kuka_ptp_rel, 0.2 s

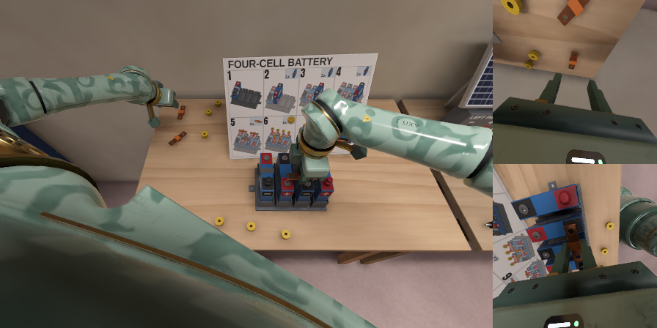R joints 83 2 -101 87 -128 93 -62, 398 52 167, 1 0 -100, -86 -51 -1, 22. L joints 14 74 -35 91 54 -50 -111, 450 570 114, 50 26 -83, -45 89 1, 50. Torso joints 425. Base. Camera 98 36 647, 45 27 -85, 52 -86 0

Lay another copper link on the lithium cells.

R: GRIP(0.0)
L: PTP_REL {A1 4.76, A2 -8.96, A3 -0.52, A4 -12.65, A5 -0.65, A6 3.02, A7 -10.21}
